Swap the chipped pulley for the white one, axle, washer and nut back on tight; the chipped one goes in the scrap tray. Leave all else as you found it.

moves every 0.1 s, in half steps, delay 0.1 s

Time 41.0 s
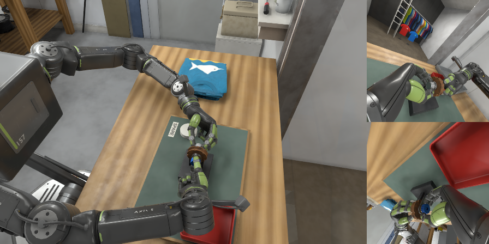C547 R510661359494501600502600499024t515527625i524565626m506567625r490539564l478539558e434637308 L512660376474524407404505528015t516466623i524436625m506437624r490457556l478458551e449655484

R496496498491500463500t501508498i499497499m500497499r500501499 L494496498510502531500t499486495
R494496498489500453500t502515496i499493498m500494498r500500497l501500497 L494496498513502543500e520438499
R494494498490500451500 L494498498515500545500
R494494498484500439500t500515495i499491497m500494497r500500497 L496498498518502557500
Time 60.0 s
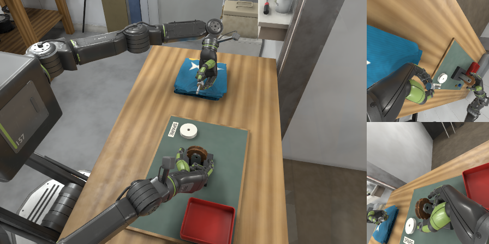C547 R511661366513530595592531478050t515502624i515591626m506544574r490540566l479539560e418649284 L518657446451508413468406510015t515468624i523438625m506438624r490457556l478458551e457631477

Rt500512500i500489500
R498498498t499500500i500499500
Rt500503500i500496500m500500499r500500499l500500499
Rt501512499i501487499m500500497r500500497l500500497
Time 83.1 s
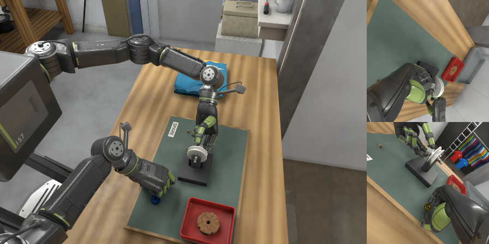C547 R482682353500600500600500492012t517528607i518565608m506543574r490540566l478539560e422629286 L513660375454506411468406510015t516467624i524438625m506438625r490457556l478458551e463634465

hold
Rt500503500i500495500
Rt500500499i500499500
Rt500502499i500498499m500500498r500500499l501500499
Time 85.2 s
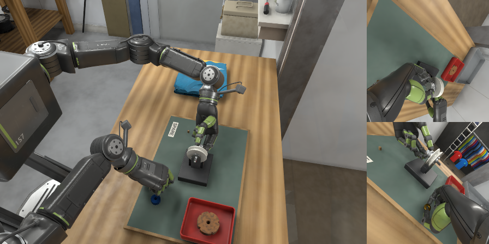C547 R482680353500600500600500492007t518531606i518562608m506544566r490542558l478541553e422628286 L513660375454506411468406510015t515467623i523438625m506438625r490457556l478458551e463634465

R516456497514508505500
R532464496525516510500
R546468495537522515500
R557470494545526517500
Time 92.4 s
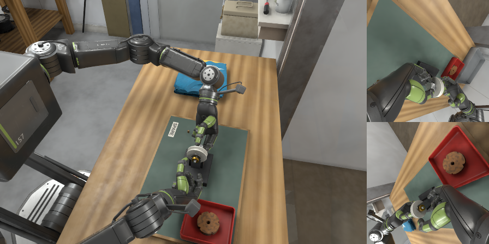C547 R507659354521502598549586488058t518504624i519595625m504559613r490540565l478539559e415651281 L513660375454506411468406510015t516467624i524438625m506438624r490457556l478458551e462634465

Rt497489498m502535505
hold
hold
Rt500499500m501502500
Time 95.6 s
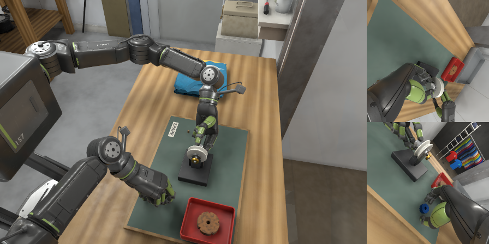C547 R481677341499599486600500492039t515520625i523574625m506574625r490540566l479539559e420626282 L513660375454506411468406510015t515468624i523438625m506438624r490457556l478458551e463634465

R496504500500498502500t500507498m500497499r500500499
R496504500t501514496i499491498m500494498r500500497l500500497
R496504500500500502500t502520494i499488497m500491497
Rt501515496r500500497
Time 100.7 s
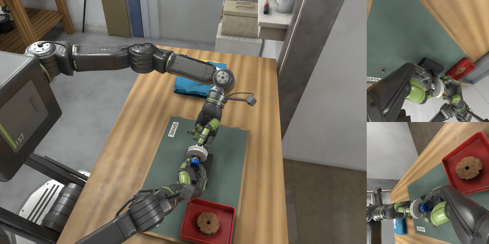C547 R508661358513510599569571484021t515531623i524568625m506566625r490543556l478542551e416653283 L513660375452500412500400500015t515468624i523438625m506438624r490457556l478458551e466633451

R500498506
R500498504
R500498504t500512497m500494497
Rt501514496i499493499m500493497
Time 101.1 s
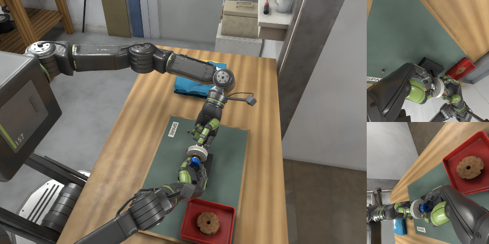C547 R508661359513511599569571483021t515531623i524567625m506566625r490543556l478542551e416653284 L513660375452500412500400500015t515468624i523438625m506438624r490457556l478458551e466633451

R498498500t501516495i499492499m500492497 L498498500
Rt501518494
Ri499492498m500491497
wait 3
R498498502502500502500t501517495m500492497 L498498500498500496500
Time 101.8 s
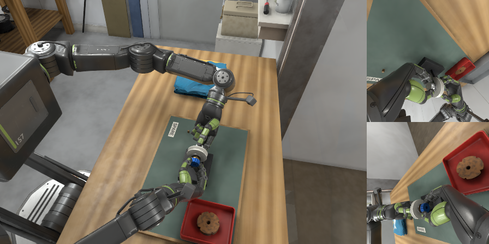C547 R508661359513510599569571484020t515531623i523567625m506565624r490543556l478542551e416653284 L513660375452500412500400500015t515468624i523438625m506438624r490457556l478458551e466633451

R498498502505502514500t501512497i499495499m500494498l500500499 L498496500492500469500
R498498504508502527500 L496494502486500443500
R498498506508502533500 L494492502481500426500
R500498504509502539500t502514496 L494492502478500412500e467514592
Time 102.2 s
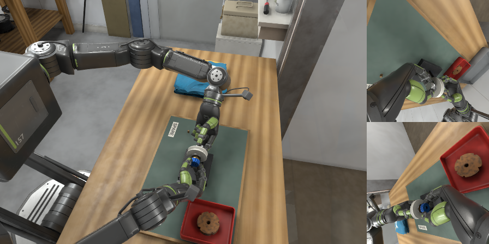C547 R508661359513508599561578485021t514531624i523567625m506566624r490543555l478542551e417652285 L513660375453506412478403506015t517468624i523438625m506438624r490457556l478458551e464634460

R498498502511500545500t502516495i499493498m500493497 L494492502475500402500t500484495i499509497e462524585
R498500502513500547500t503518494i499492498m500492497 L492494499475498398500e461538571
R500500502513500547500m500491497 L492494499475498398500e462550555
R498500502511498545500t502512496i499495499m500494498 L490494499475500404500e463564537
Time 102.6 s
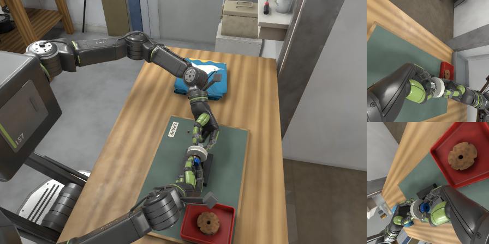C547 R509661359512504599532594492020t514531624i524567625m506566625r490543555l478542550e422648289 L513660375462521410420443521015t517467624i524437625m506438624r490457556l478458551e456639479

R498500502509498541500t502514495i499493498m500492497 L492496497476500412500
R498500502506500529500t502517494i499492498 L494496500484500441500
R496498502t503518494m500491496 L496496500494500475500t499485494
R496498500500500502500i498492498
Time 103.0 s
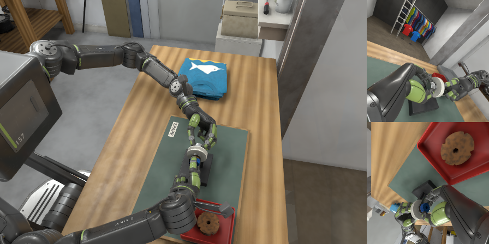C547 R509661359511500599504600500020t515531623i524567625m507566624r490543555l478542550e427645295 L512660376476525406403504525015t517467624i524437625m506438625r490457556l478458551e449654484

hold
Rt502514496i499494499m499494498
R496498498t502513496i499495499
R496500494t502515495i499493498m499493497
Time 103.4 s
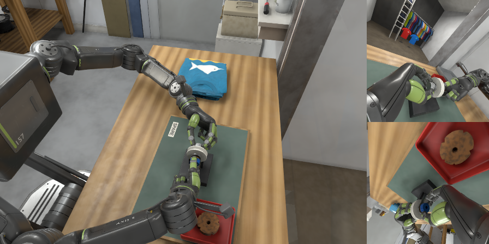C547 R509661359511500599503600500020t515531623i524567626m507566624r490543555l478542550e427644295 L512660376477525406403506525015t516467623i524437625m506438625r490457556l478458551e448655484

R496500494t502516495
Rt502515495
Rt502517494i499492498m500492497
Rt502519494
Rt502517494
R496500496500500502500t501508498i499497499m500496499 L496496500498500498500
R496498496500500504500t500499500i500501500m500501500 L498496500498500496500
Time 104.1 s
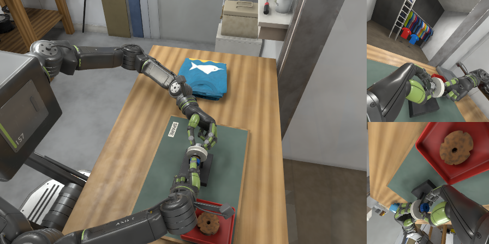C547 R509661359511500599503600500020t515531623i524567625m506566624r490543555l478542550e427645295 L512660376477525406403506525015t516467623i524437625m506438625r490457556l478458551e448655484

R498498496494498477500t500497500i500503500m500503500 L498496498505500520500
R498496498482494439500 L500496496514500559500
R498494500474492412500 L502496496522500584500
R498494502471492402500t500499500m500499500r500500501 L502498498525500594500e539428465
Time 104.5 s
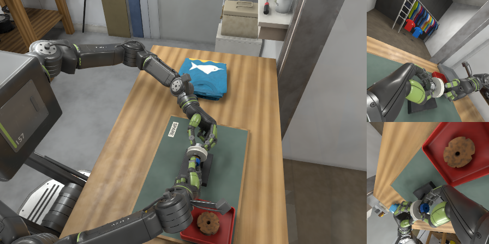C547 R509661359509504599524597494026t516528624i524569625m506568625r490543555l478542550e424646292 L512660375472523407404485525015t515467623i524438625m506438624r490457556l478458551e451648483

R496494504467492395500m500499500r500499502l500499501 L504500498527500600500
R494492504465494395500t500498500 L504500498527500602500
R494492504467496399500m500501500r500500502l500500501 L502500498525500598500e540464413
R494494504470498412500r500500502l501500501 L500500498522502586500
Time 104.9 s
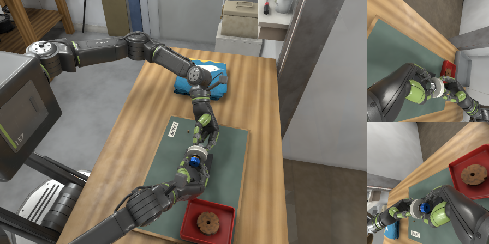C547 R508661359513522597585548478027t516527624i524570626m506568625r490542557l478541551e415653282 L513660375457515411442420515015t515468623i524438625m506438624r490457556l478458551e459636472

R494496504472500420500l501500501 L500500498520502578500
R496498504480500438500t500502501i500494500m500499501r500498508l501498508 L500500498514500559500t502484495
R498498502490500469500m500501501 L498498498506500531500
R498496500502500506500t500503501i500497500 L496498500498500494500
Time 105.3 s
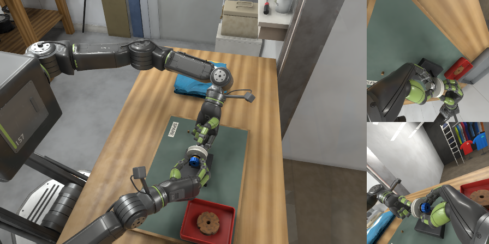C547 R508661360526530592597492475029t515526624i524570626m506569625r490542559l478541553e409661281 L513660375452503412492400501015t514467623i524438625m506438624r490457556l478458551e465633453

R500496502513500545500t499504500i500500499m500501500 L496496500489500457500
R502496502517500569500t500504499i499496499m500496499 L496494502483500435500
R502498500520500584500t501509497i499492498m500493498r500500497l501501498 L494494502478500420500e471510592
R504502496523500598500 L494494502475500406500
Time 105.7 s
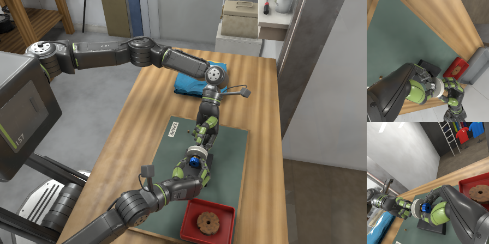C547 R509661360522530593597507475024t515529625i524567625m506570626r490540566l478539560e412656281 L513660375453506412478403505015t515468623i524438625m506438624r490457556l478458551e463634463

R504502498526500606500t501510497i499492498r500500497l501500497 L494494502475500400500
R504502498526498608500t501512496m499495498r500500497l501500498 L492496501473500398500
R500502498523498596500t501513496i498492498m499495498l501500498 L492496503477500408500
R498502500517498573500m500494498r500500497l500500498 L494496504481498426500e474546526
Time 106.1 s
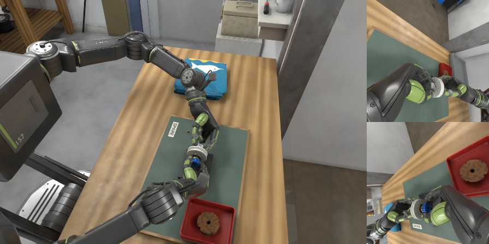C547 R509661360500517599556582486021t514530624i525565625m506567625r490540562l479539556e424646290 L513660375464521409415452523015t516467623i524438625m506438624r490457556l478458551e455641480

R498502498514498561500t502513497l500500498 L494496502484500439500
R496502498514500557500t502510498i499494499m500495499 L494498502486500445500
R494500500509500539500t501504499i500498499m500498499r500500501l501500500 L496498502491498463500
Rt500499500i500501500m499501500l500500501
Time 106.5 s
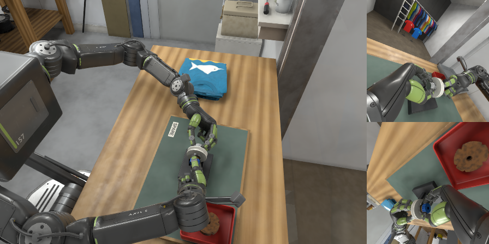C547 R510661360494502600508600499021t514530624i524565625m506567625r490540560l479540554e433639305 L512660375475525406403500526015t516467623i524438625m506437625r490457556l478458551e449652484

R494498498495500484500t500497500i500503500m499503500 L498496498503500514500
R496496498489500457500 L500496498509500539500
R494496498486500445500m500501500 L500496498512500551500t502485495
R494494498484500439500 L500498498514500557500
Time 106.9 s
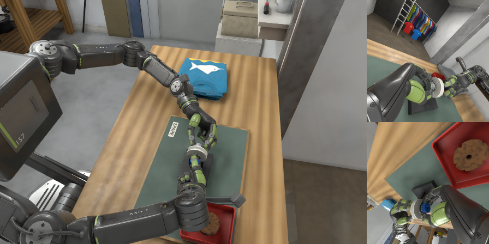C547 R509661360494503600511599497025t514528624i525567626m506569625r490540561l478540555e431641302 L512660375475524406403497525015t515467623i524438625m506437625r490457556l478458551e450649484

R496494500482500422500 L502498498519500572500
R494494500477502406500 L502498498524500588500e538444453
R490494499476502396500 L504500496525500598500
R490494499476500394500t500499500i499501500r500500502l501500502 L504500496525500600500
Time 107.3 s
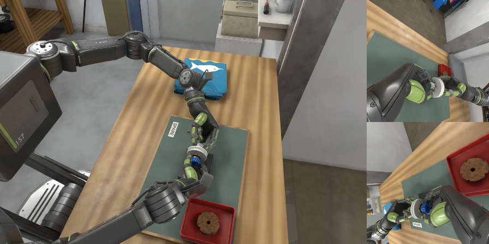C547 R509661360503522598567572482027t514527624i525568626m506569625r490540561l478540555e421647287 L513660375462519410423440520015t515467623i524438625m506438624r490457556l478458551e456638478

R492496501477500404500 L502502498524502590500
R492496503480500414500r500500502l500500502 L502502498520502580500
R494498504483500429500t501503501i500494500m501495500r500500504l500499503 L500500498517500569500
R496498500491502455500i500497500 L498498498511500543500
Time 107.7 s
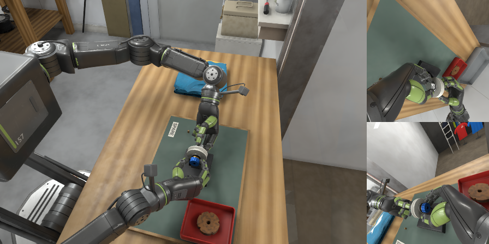C547 R508661360522531592597504475028t514526624i524569626m506569625r490540563l479540557e411656280 L513660375453505412480402505015t515467623i524438625m506438624r490457556l478458551e464633459

R498498502499500490500t500504500i500499499m500501500l500500502 L498498498501500510500
R500496502508500531500t500502499i499496499m500499499r500501500 L498498500492500471500e493492540
R500494500516500561500t501509497i499492498m500495498r500501498l500501498 L496496502484500441500t504485495
R502496500520500578500t502514495i499490498m500491497r500500497l501500497 L494494502479500424500
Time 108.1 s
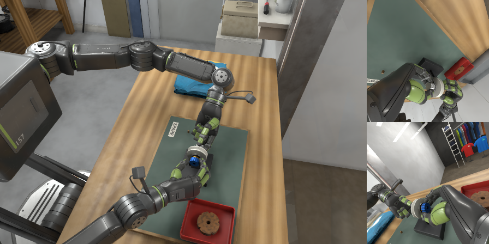C547 R509661360525531592597494475024t515529624i524568625m506568625r490540566l478539560e410658280 L513660375452503412490401502015t515467623i524438625m506437624r490457556l478458551e465632455

R506500498523500594500t502512496i499491498r500500497l501500497 L494494502476500410500
R504502498525500604500m499493498r500500497l501501497 L494494502475500400500
R504502498526498608500t502513496r500500497l501500498 L494494502473500396500
R502502498525498602500t502512497i498494498m500495498r500500497l500500498 L494494502475500402500t499485495i498510497e462550553
